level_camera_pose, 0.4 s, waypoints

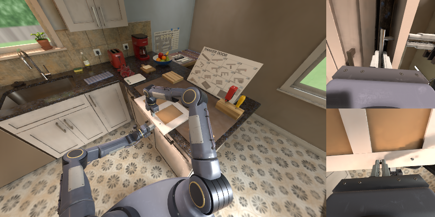R -80 631 565, 0 100 0, 60 0 -80, 7. L -56 703 522, 80 -1 59, -1 -100 0, 11. Base. Head -19 45. Camera 1597, 0 71 71, 100 0 0
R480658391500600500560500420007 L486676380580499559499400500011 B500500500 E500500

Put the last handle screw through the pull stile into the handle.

R480660391499600499561500420022 L486675380580499560499400499000 E501500
